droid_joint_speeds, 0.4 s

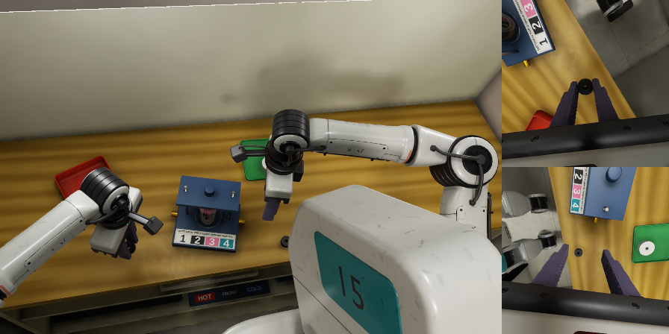R joints 118 15 -98 91 -63 90 0, 416 -17 198, 0 -1 -100, 96 -27 0, 63. L joints 130 63 -123 118 -74 85 113, 386 299 124, 0 0 -100, -90 43 0, 27. Torso joints 338. Camera 43 187 990, 50 -19 -85, -19 -98 11

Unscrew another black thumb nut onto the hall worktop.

[-0.13, -0.72, 0.00, -1.01, -0.03, 0.11, -0.26, 0.27, -0.55, 0.05, 0.02, 0.08, -0.46, -0.33, -0.53, 1.00, 0.001]
